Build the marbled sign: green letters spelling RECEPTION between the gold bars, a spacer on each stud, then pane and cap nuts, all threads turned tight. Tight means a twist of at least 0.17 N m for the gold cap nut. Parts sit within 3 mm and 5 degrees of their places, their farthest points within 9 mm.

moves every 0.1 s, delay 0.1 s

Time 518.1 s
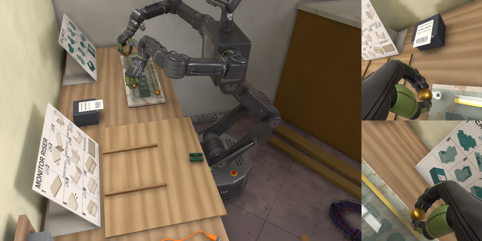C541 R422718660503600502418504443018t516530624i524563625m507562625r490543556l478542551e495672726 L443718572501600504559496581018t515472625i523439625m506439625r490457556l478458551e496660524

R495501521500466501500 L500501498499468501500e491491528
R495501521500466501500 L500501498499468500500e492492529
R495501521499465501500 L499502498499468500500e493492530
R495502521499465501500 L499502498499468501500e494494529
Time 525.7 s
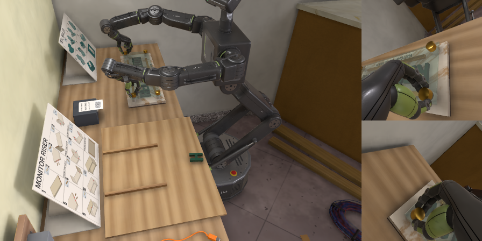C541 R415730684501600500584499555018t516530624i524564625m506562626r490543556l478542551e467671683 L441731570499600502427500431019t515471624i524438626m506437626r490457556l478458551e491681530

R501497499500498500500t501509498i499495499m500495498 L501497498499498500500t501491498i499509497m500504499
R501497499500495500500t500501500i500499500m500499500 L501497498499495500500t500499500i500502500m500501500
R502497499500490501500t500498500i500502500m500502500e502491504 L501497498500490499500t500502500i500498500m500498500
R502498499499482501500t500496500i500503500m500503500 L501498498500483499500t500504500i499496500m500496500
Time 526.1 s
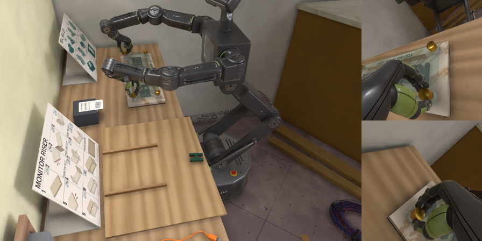C541 R415729684501600500581499559020t516529624i524565626m506563626r490543556l478542551e468669685 L441731570499600501431500428021t515472625i525436626m507436626r490457556l478458551e492681528

R501498500499470500500t500495500i500504500m500504500 L501499499500470500500t501506499i499493499m500494499r500501501l500501501e514499469
R501498500500458500500t500497500m500503500 L502499499500458500500t500503500r500501502
R502498500500452500500 L503498499501451499500i500497499m500498499r500500505l500501504
R503499499499450500500i500499500m500501499e517483529 L502499500501449499500i500501500r500501504l501503505e529493459
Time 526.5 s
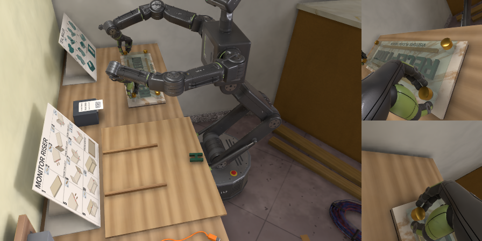C541 R415729684500600500542500591029t516525624i524570626m506567626r490543556l478542551e472662694 L441731570499600500473500404032t515477624i524430625m507430625r490458557l478459552e500681512

R502499499499450500500m500503499r500499504l500500502e519491533 L502499500501449500500t500499500i500501500r500501507l501502505
R502499500500451500500m500502499l501498505e520507539 L502499500501450500500l501501504e524477475
R501499500500458501500t499500500m501501500r501497504l501497504 L502499501501456499500r500501504
R501499500499465501500i500501500r500499505l501498504 L501499501501464500500r500500502l501500502e510472495
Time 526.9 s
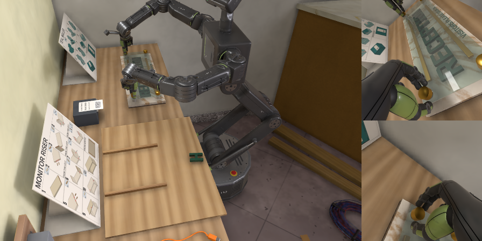C541 R416729684501600500470500595029t516525624i524569626m506570625r490542560l478541555e481662709 L441730569499600501546501411030t515476625i524431625m507430625r490459564l478461558e510672500

R500499499499468500500r500499505l500500503e518510526 L501500500501467500500r500500501
R501499500500469500500r500501503 L501499499501468500500
R502499501500469500500r500500502l500500502 L502499499500468499500e499484506
R501498500499469501500 L502499500500468499500e496496505
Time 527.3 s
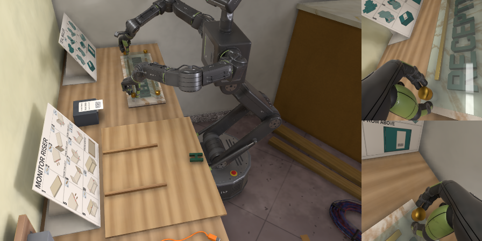C541 R415729684501600500428500570030t515525624i524569626m506570626r490541565l478540558e490665720 L441730570499600501582502443030t515476625i524431625m507430625r490460566l479461559e512661502

R501498500499467501500 L500499500500466500500
R501499500500463500500r500500501l501500501 L500499499500462500500
R502499500500460500500 L500498500500458501500
R502499500500460501500 L500499500500458501500e480494527
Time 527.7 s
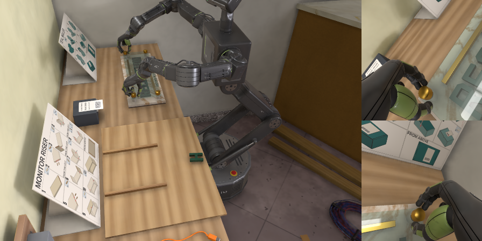C541 R415729685501600500403501524030t515525624i524570626m506570626r490540566l479539560e499670729 L442730570499600501600501493030t515476625i524431625m507430625r490460566l479461559e507660507

R501498500500461501500 L501499500500461500500
R501498500500462500500 L501499499500462500500
R501499500500463500500 L501499499500462500500e481499531
R500498500500463501500 L501500500500463499500
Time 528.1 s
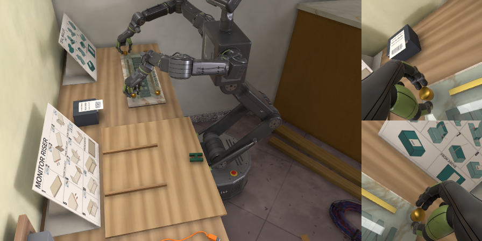C541 R416729685501600500406501466030t515525624i524570626m506570626r490540566l479539560e503673732 L441730570498600501586501550030t515476625i524431625m507430625r490460566l479461559e499658519

R501498500500462501500e491511496 L501499500500463499500
R501498499500460500500e485517492 L501499500500461500500
R501499499500459500500 L500499499500459500500
R501499499500454500500 L501500499501455500500e486512532
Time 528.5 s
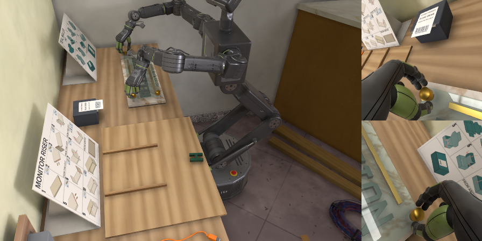C541 R415729685501600500440501420030t515525624i524570626m506570626r490540566l479539560e497678728 L441730571499600501544500590030t515476625i524431625m507430625r490460566l479461559e493661532

R501498499500450500500 L501499499501452500500
R501498498500451500500 L501499500500452500500
R501498498500454500500 L501499500500455500500
R502498499500465500500 L501499499500466500500
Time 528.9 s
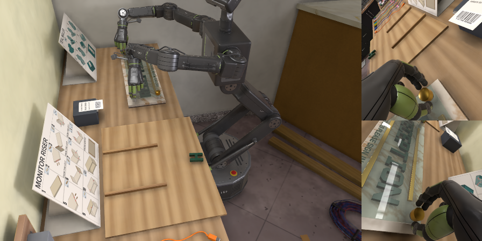C541 R415729685501600500508500400030t515525624i524570626m506570626r490540566l479539560e481679714 L442731571499600501474499597030t515476625i524431625m507430625r490460566l479461559e489668544

R502498499500478500500 L501499498500479500500
R502498500501490500500 L502499499500490501500
R502498500501497500500
hold
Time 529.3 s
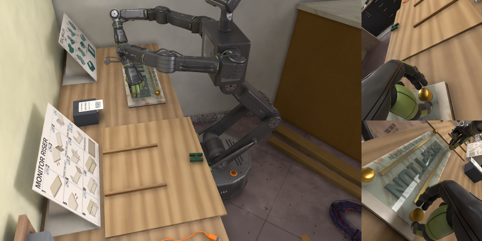C541 R415729685501600500535499407030t515525624i524570626m506570626r490540566l479539560e477680707 L442731570499600501448499585030t515476625i524431625m507430625r490460566l479461559e488670546

hold
hold
hold
R502499499500502500500t500505500i500494500m500494500 L501498500500502500500t500495500i500504500m500504500
R502499500500504500500 L501498500500504500500
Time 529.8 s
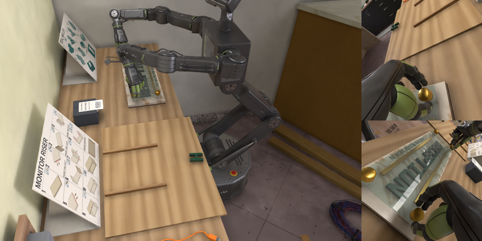C541 R415729685501600500535500406030t515525624i524569626m506569626r490540566l479539560e477680707 L442731570499600501449499586030t515476625i524431625m507431625r490460566l479461559e488670546

R502499500500509501500t500505500 L501499500500509500500t500495500i500505500m500504500e501493501
R502499500500517501500t501506499i499497499m500498499r500500499l500500499 L501499499500517500500t500497499i500501500m499500500
R502499500501530500500t502514496i499493498m499494497r500500497l500500497 L501498499500530500500t500489497i499504499m499504499r500500498l500499499
R502499500501541500500t502517494i499491497m499492496 L502499499500541500500t501480493i499508497m500508496r500500497l500500497e507483481
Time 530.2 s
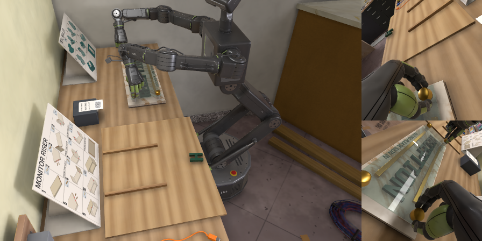C541 R415729685500600500516500401021t514529624i524565626m507565626r490540566l479539559e483680716 L441731571499600501468499595022t516472624i524435625m506434625r490460566l479461559e489666543

R502498499500548501500t502514496i499493498m500493497r500500497l501500497 L502499499500547500500t502477492i499510497m500510496l501500497
R502498499500550501500i499491497m500492497r500500497 L502498498500549500500t501477492i499510497m500511496r500500497l501499497
R502498499500547501500t502514496r500500497l501501498e530494522 L502497498500546501500i498510497r500500497
R502498499500542501500r500500497l500500498 L501497498500541501500l500500498
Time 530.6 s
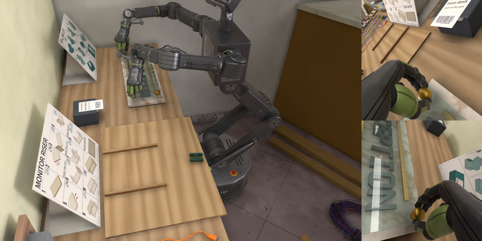C541 R416730685501600501448501415019t515530624i524564625m506564625r490540562l479540556e499679729 L441731571499600501537499593018t517469624i524437625m506436624r490460562l479460556e494660531

R502498499499540500500t502513497i498493498m500493498r500500497l500500498 L501498498500539500500t499480493i499508498m500508497r500500497l500500498e514491473
R502498499499539500500l500500498 L501498498500538500500t499481494l500500498
R502498498500538500500t502512497r500501497l500501498 L501498498500538501500t499483495i499506498m500506498r500499497l500499498
R501498498501539500500t502511497i499493498m500494498l500501498 L501498498501538501500t498485495l500499498e518500470
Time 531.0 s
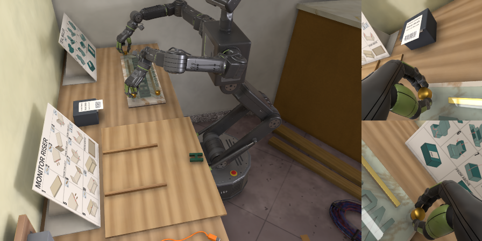C541 R416730685501600499409501459019t515530624i524564625m506565625r490540559l479540553e504678733 L441731571499600501583500556018t517469624i524437625m506436624r490460559l479460553e500658518

R501498498501540500500t502509497i499494498 L501498498501540500500t498487496i499505499m500506498r500499498
R501498498501541500500t502508498i499494499m500495499r499501499l500501499 L501498498500541500500m500506498l500499499
R501498499501543500500m500494498 L500498498501541500500r500499499e519506474
R501498499501543500500t502509498r500502499 L500498498501542500500t498489497m499506498
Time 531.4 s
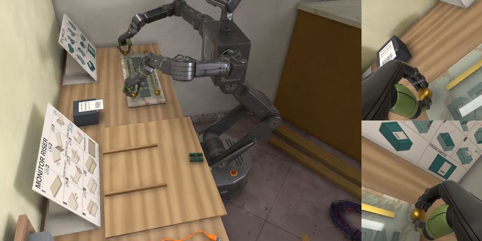C541 R416730685501600499402501518020t514530624i524564626m507565626r490541556l478541551e498676729 L441731571499600500600501498019t516469624i524436625m507435625r490459557l478459551e508659506

R501498499501539500500t501508498i499494498m499495498 L501498498501539500500i499505498r500499499
R501498499501534500500t501507498i499495498 L500498498501534501500t498490497m500505498
R501498498501532500500 L500498499501531501500t498491497
R501498499501532499500 L500498499501531500500t498490497
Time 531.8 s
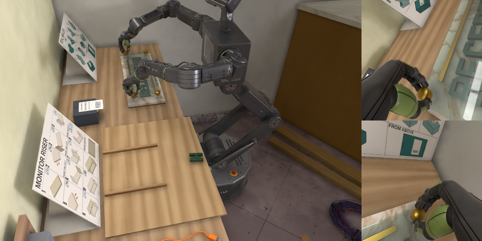C541 R416730685500600499427501568020t515529624i524564625m506564625r490543556l478542551e489676721 L441731570499600500583501445019t516469624i524436625m506435625r490458556l478458551e512663501

R501498499501533499500t502510497i499493498m500494498e477496475 L500498499501533500500t499487496m500507497e496530497
R501498499501534500500t502513497m500493498 L500498499501534501500t500485495i499506498m500508497
R501498499501537500500t502514496i499492498 L500497499500537501500t500484495i499507498
R501498499501542499500t501514496m500493497e477498467 L500497499499542501500t500483495i499508498m499509497
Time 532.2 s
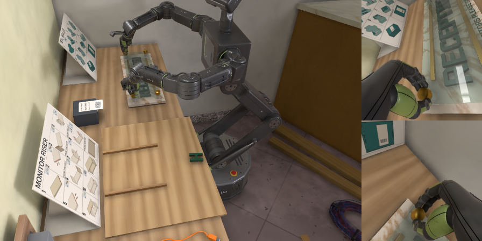C541 R416730685500600499469501595019t515530624i524564625m506564625r490543556l478542551e480675711 L441731570499600501547501412019t515469624i524436625m507435625r490458556l478458551e509675501

R501499499501546499500t501512497e478486462 L499497499500547500500t500482495
R501499499501549500500t501511497i499493498m500494498e480482459 L499497500500550500500
R501498500501550500500e483488459 L500497500500550501500t499485495
R501498500500548500500t500510497i499494498m500495498e485497462 L500498500500549501500t499487496i499506499m500507498
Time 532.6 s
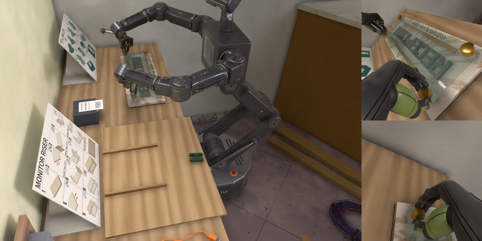C541 R415730684501600500539500592019t515530624i524564625m506564625r490543556l478542551e471670694 L441731570499600501479501402018t516469624i524436625m506435625r490458556l478458551e498681515

R501498500500542500500e488503466 L500497501499543501500t498490497i499505499m500506498
R502498500500530500500t501509498e492502474 L501497501499531501500t498492497m500505498
R502498499500518500500t501511497m500494498 L501497501499518500500t497493498i499503499m500504498
Rt502512497i499493498 L501497500499508500500t497494498
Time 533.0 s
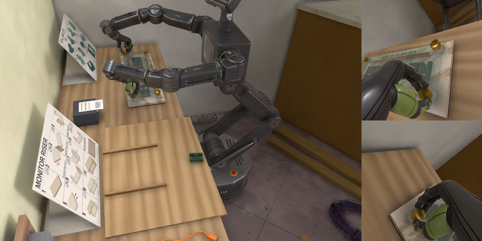C541 R415730684501600500581500558019t514529624i524564625m506564625r490543556l478542551e467670684 L441731570499600502431501428019t516470624i524436625m506435625r490458556l478458551e491681530

Lt498492498i499504499
R502498499500500501500 Lt498490497m500505498
Rt501512497 Lt498489497i499505498m500506498
hold
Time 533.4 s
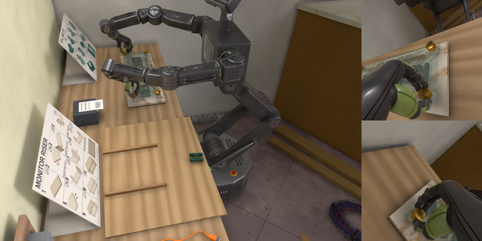C541 R415730684500600500583500555019t515530624i524564625m506564625r490543556l478542551e467670684 L441731570499600502428501431019t516470624i524436625m506435625r490458556l478458551e491681531

R502498500500499500500t500507498i499496499m500496499 Lt499494498i500503499m500503499
R502498500500498500500t500501500i500499500m500499500 L501497500499498500500t500499500i500501500m500501500
R502498499501495500500t500498500i500502500m500502500 L501497500499494500500t500502500i500498500m500498500
R502498499500489500500t500496500i500504500m500504500 L501498500499488501500t500504500i500496500m500496500
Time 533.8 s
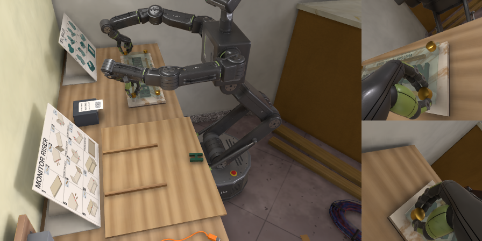C541 R415730684500600500582500557021t515529624i524564626m506565626r490543556l478542551e467670685 L441731570500600502429501430021t516471624i524435625m506435625r490458556l478458551e491681530

R501498499500479500500e504489507 L501499499499479501500
R501498500500466500500 L502499498500467500500m500499500
R502499499500456500500i500502500m500501500r500499502l500499501 L503499498501456499500t500502500i500499500m500499500r500500503l501502502e523499456
R503499499499452500500m500501500r500498506l500498505 L503499499501451499500t499501500r500501504l501503503
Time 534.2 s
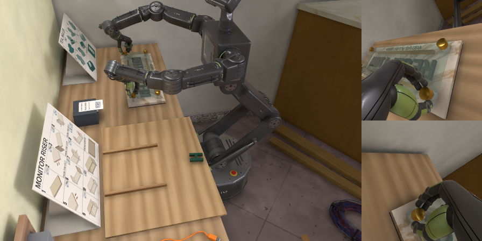C541 R415730685501600500553500585028t515525624i524568625m506568625r490543556l478542551e471663692 L441731570499600501462500408028t516474624i524432625m506431625r490458556l478458551e498681515

R502498499499450500500t500499500r500499504l500499504 L502499499500449500500r500503504l500502505
R502499499499451500500r500499503l500499502 L502500500500450500500r500501505e526486469
R502499499499453501500r500498504l501498503e520504536 L502500500501452500500l501500503e522474478
R501499500500460501500i499500500 L502499500501459500500r500500504l501500502
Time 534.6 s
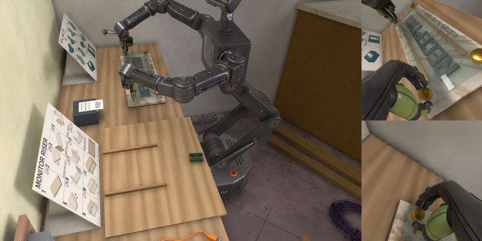C541 R416729684501600500482500598029t515525624i524569625m506569626r490541561l478540555e480661707 L441731570499600500535500406029t515475624i524431625m506431625r490460562l478461556e509674501

R501499500500466501500e518509528 L501499500501465500500
R501499499500468500500r500500502l500500501e518515527 L501500499501468500500l500500502
R501499500500469500500l500501501 L501499499500468500500r500500501
R501499501500469500500r500501501 L501499500500468500500e498487506
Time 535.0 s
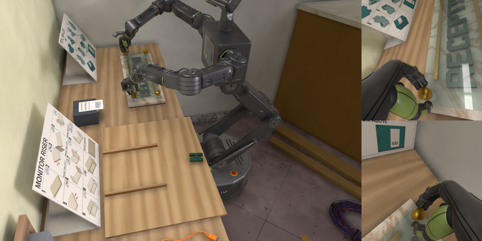C541 R415730684501600500434500575030t515525624i523569625m506569626r490539565l479538558e488666719 L441731570499600501577501437029t515475624i524431625m506431625r490460565l479461559e512662501

R501498500499469500500l500501501 L501499500500468500500
R501498500499466500500 L501499499500465500500
R501498500499462501500 L500498500500460500500
R502499500499459501500e522507517 L500499501501458500500
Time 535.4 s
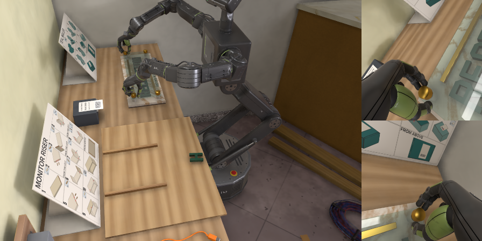C541 R415729685501600500406501534030t515525624i523569625m506569626r490540566l478539559e498670728 L442731570499600501598501482029t515475624i524431625m506431625r490460566l479461559e509660505

R502499500500460500500 L500499500500459500500
R501498500500462501500 L501499499500461500500
R501498500500463501500 L501499499500462500500e481496530
R501499500500463500500 L501499500500463500500
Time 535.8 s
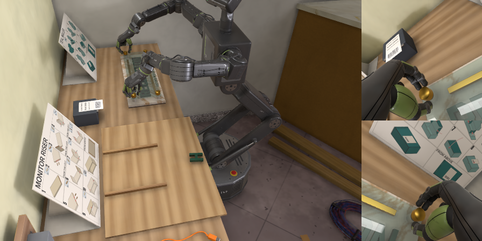C541 R416730685501600500403500475030t515525624i523569625m506569626r490540566l478539559e504672732 L441731570499600501591501541029t515475624i524431625m506431625r490460566l479461559e501659517

R500499500500463500500 L501499500500463500500
R500498500500462501500e489514495 L501500500500462499500
R501497499500460501500e483518491 L501499499500461500500
R502499500500457500500 L501499500500458500500
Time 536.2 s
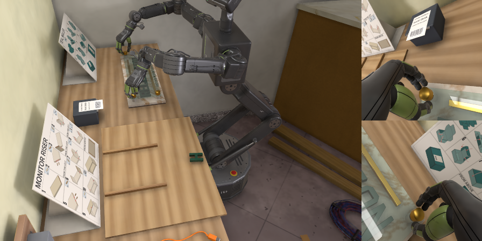C541 R415729685501600500431501427030t515525624i523569625m506569626r490540566l478539559e499677730 L441731571499600501554500584029t515475624i524431625m506431625r490460566l479461559e494661530

R501499499500453500500 L501499500500454500500e487511533
R501499498500450500500 L500499499501451500500
R501498498500451500500 L500499499501452500500
R501498498500457500500 L501500499500458500500
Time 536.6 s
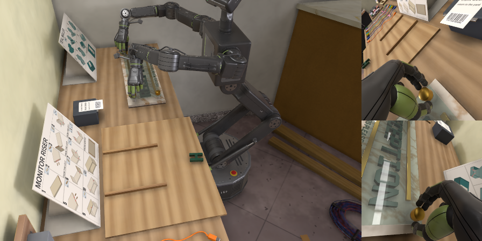C541 R415730685501600500496500400030t515525624i523569625m506569626r490540566l478539559e484679717 L441731571499600502486498599029t515475624i524431625m506431625r490460566l479461559e489667542

R502498499500469500500 L502499499500470500500
R502498500500482500500 L502498499500483500500
R502498500501492500500 L502498499500493501500
hold
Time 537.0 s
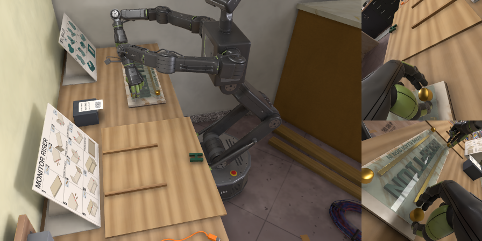C541 R415729684501600499535499406030t515525624i523569625m506569626r490540566l478539559e477680707 L442731571499600501449499586029t515475624i524431625m506431625r490460566l479461559e488671546

hold
hold
hold
R502498500500502501500t500503500i500496500m500496500 L500499499500502500500t500497500i500503500m500503500
R502498500500504501500t500504500i500495500m500495500 L500499500500504500500t500495500i500504500m500505500e500496504
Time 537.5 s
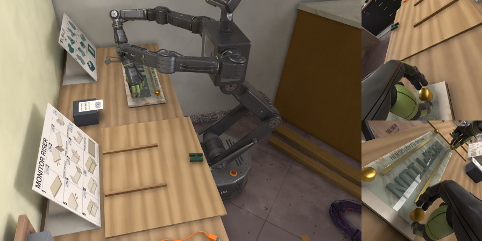C541 R415729685501600500535500406029t515525624i523569625m506569626r490540566l478539559e477680707 L442731571499600501449498586029t515475624i524431625m506431625r490460566l479461559e488671546

R502499500500509500500t500504500i500495500m500495500 L501499500500509500500i500504500m500505500e501492501
R502499500500517500500t500501500i500499500m500499500 L501499500500517500500i499500500m500500499
R502499500501530500500t501508498i500496499m500496498 L502499499500529500500t501490497i499503499m500503498r500500499l500499499
R502499500501542500500t503517495i499491497m500492496r500500497l501500497 L502499499500541500500t501483494i499507498m500507497r500500497l501500497e507483481
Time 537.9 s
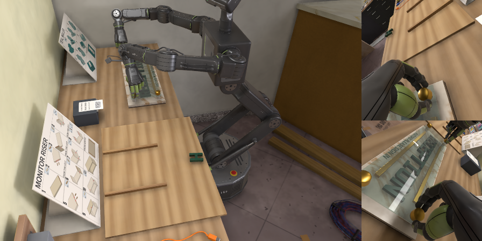C541 R415730685501600500516500401022t514528624i524565626m506565626r490540566l478539559e483680716 L441731571499600501467499595022t515472625i523434625m506434625r490460566l479461559e489667543

R502499499500548501500t503522493i498488496m499489495 L502499499499548500500t501479493i499509497m500509497l501500497
R503498499500549501500t503520493r500500497 L502498498499549501500t501479492i499510497m500509496r500500497l501500497
R502497499500546501500t503521493i498488496m499489496r500500497l501500498 L502498498500546500500t501477492i499511497m500511496r500500497l500500498e513487470
R502497499500542501500t504520493l500500498 L501498498500542500500l500500498
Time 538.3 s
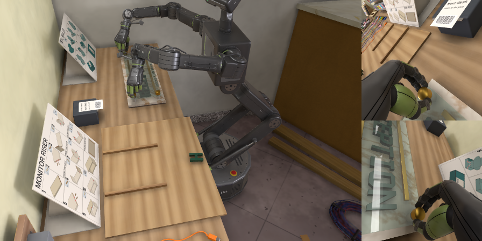C541 R416730685501600501448501415018t514531623i523564625m505564625r491540562l479539556e499679729 L441731571499600501537500593018t516469624i524436625m506436624r491460562l479461556e494660532

R502497498500540501500t504519494m500490497r500500497l500500498e517493510 L501498498500539500500i498511497r500500497l500499498
R501498498500539501500t504517495i499490497m500491497r499500497l500500498 L501498498501538500500t500479493i498510497m499509497l500499498
R501498498500538500500t503515496i499491498m501492497l500501498 L501498498501538500500t500482494i498508498m499508498r499499497l500499498e517497470
R502498498500539500500t503513496i499492498m500494497r500501498l500501498 L501498498500538501500t500483495m500507498l500499498
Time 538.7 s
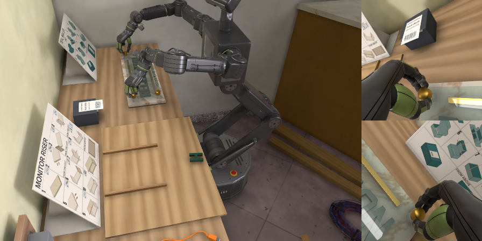C541 R416730685501600500409501459018t514530624i524564625m506563625r490540559l479539553e504677732 L441731571500600501583500556018t516469624i524436625m506436625r491460559l479460553e500658518

R502498498501540500500t503512497i499493498 L501498498500539501500t499485496i499507498m500506498
R501498498501541500500t503510497m500495498r500501499l500501499 L501498498501541500500t499487496r500499499l500499499e520504471
R501498498501542500500t503509498i499493498r499501499l500501499e479500486 L500499498501542500500t499488496i499506498m500505498
R501498498501542500500 L500499498501542500500t499490497i499505498m500504498r500499499
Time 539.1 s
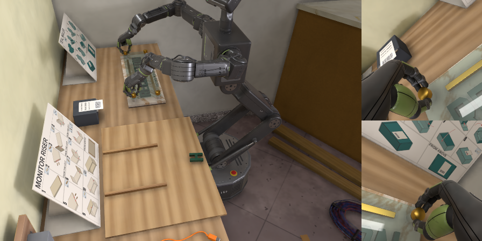C541 R416730685500600499402501518019t514530624i524564625m506564625r490541557l478541552e499677729 L441731571499600501600501498019t516469624i524436625m506436625r490459557l478459551e508659506

R501498499501539500500m500494498r500501499l500501499 L501499498501538500500r500499499
R501498499501535499500r500502499 L500498498501534500500t499488496i499506498m500506498r500498499
R501498498501532499500i499494498m500495498 L500498498501532501500t500485495i499508498m500508497
R501498498501532499500e477492476 L500498499501531501500t500483495i499509498m500509497
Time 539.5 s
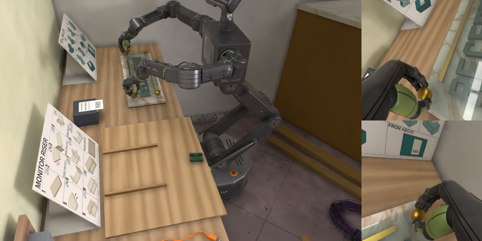C541 R416730685500600499427501568019t514529624i524564625m506563625r490543556l478542551e489677721 L441731570499600500584501445019t516469624i524435625m506435625r490457556l478458551e512664501

R501498498501533499500 L500498499501533500500t500482494i498510497
R501498499501534499500 L500498499500534500500t499485495i498508498m500507497
R500498499501537499500 L500498499500537501500t499488497i499506499m500506498
R501498499501543499500t503511497i499493498m500494498e477497467 L500498499500543501500t499486496i499507498
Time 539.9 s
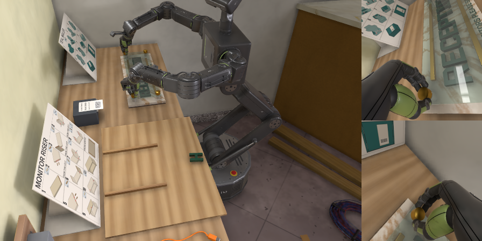C541 R416730685500600499469501595019t515530624i524564625m506564625r490543556l478542551e480675711 L441731570499600501548501412019t516469624i523436625m506436625r490457556l478458551e509675501

R501499499501547499500e477488462 L499498499500547501500t500484495i499508497m500507497
R501499499501549499500e478483458 L499498499500550501500t499486496i499507498
R501498499501550499500e481487457 L499498500499550501500t499487496m500506498
R500498500501549500500e484495459 L500498500499549501500t499488496
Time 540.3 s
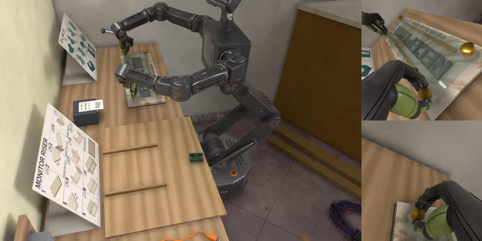C541 R416730684501600499538500592019t515530624i524564625m507563625r490543556l478542551e471670695 L441731570499600502479501402019t516469624i524435625m506436625r490457556l478458551e498680515

R501498500501542500500 L500497500499543500500
R501498500501530500500e491504473 L500497501499531500500t499489497
R501498500500518500500 L501497501499518500500
R501497499500508501500 L501497500499508501500
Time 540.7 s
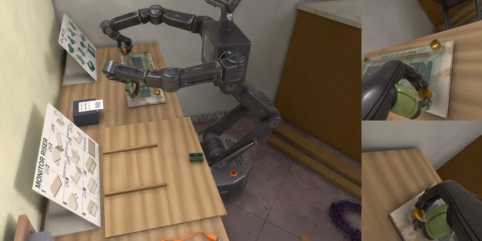C541 R415730684501600500581499559019t515530624i524564625m507563625r490543556l478542551e467670684 L441731570500600502431501428019t516470624i524436625m506436625r490457556l478458551e491681530

Lt498489497i499506498m500505498
hold
Lt498490497
R502498500500499500500t501506498i499496499m500497498 Lt499494498i499503499m500503499
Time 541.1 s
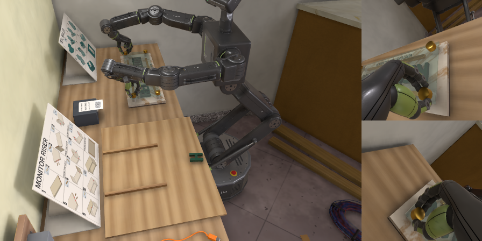C541 R415730684500600500584500555019t515530624i524564625m507564625r490543556l478542551e467671684 L441731570499600502428501431019t516470624i524436625m506436625r490457556l478458551e491681531

R502498500500497500500t500501500i500499500m500499500 L501498500499498500500t500499500i500501500m500501500
R501498500500494500500t500498500i500502500m500502500 L501498500499494500500t500502500i500498500m500498500
R501498500500489500500t500497500i500504500m500504500 L501498500499488500500t500503500i500496500m500496500
R502498500500480500500t500497500e504487507 L501498499500480500500t500503500m500496500
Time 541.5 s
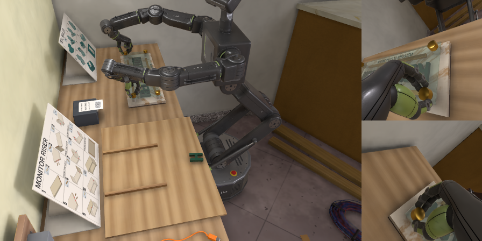C541 R415730684500600500578500563024t515528624i524567625m507566625r490543556l478542551e468670685 L441731570499600501434501425024t516473624i524433625m506434625r490457556l478458551e492681528

R502498499500466500500m500502500 L502499498500467500500
R502498498499456500500m500502500 L502500498500456500500t500502500r500501502l500501501e524499455
R502498498499451500500t500499500m500502500r500499502l500499501 L503499498500450500500t499501500r500504504l500501503
R502499500500450500500r500498506l501498505 L503499499500449500500t499501500r500501505l500501503
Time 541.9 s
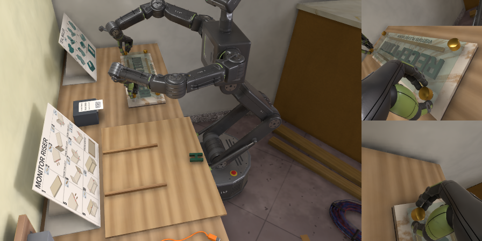C541 R415730684500600500528500596028t515526624i524569625m507569625r490543556l478542551e473661695 L441731570499600500489500401029t516475624i524431625m506431626r490458558l478459552e501680511

R502499500500451500500r500499504l500498504e519497535 L502500500501450500500r500501503l501502506e527486468
R502499499499453500500t500499500r500499506l501499506e520507538 L501499500501453500500r500499504l500500503e522474479
R501499499499460500500r500499505l501499504 L501499500501459500500l500500503
R501499500500466501500l501499504 L502499500501464500500r500500503
